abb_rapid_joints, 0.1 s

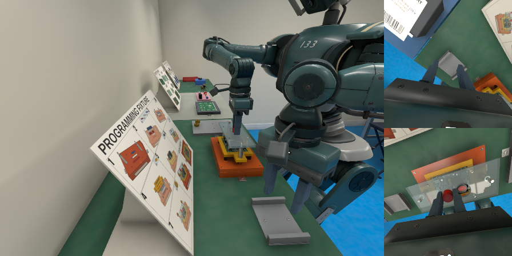R joints 97 7 -99 111 -87 79 -72, 311 48 128, 1 1 -100, -8 -100 -1, 23. L joints 103 92 -103 128 -91 90 -114, 314 382 143, 0 0 -100, 51 -86 0, 45. Torso joints 377. Base. Camera 487 633 400, -3 -91 -41, -100 4 -2
T_ROB_R: MoveAbsJ [97.5,6.8,-99.3,111.1,-86.6,78.9,-72.0], vmax, fine, tool0;
T_ROB_R: g_MoveTo 22.9;
T_ROB_L: MoveAbsJ [103.5,92.4,-103.5,127.8,-90.6,90.1,-113.9], vmax, fine, tool0;
T_ROB_L: g_MoveTo 44.9;
Set_torso [377.1];
Set_base [0.0,0.0,0.0];

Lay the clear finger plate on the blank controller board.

T_ROB_R: MoveAbsJ [97.1,6.7,-99.8,111.0,-87.1,78.6,-71.9], vmax, fine, tool0;
T_ROB_R: g_MoveTo 0.0;
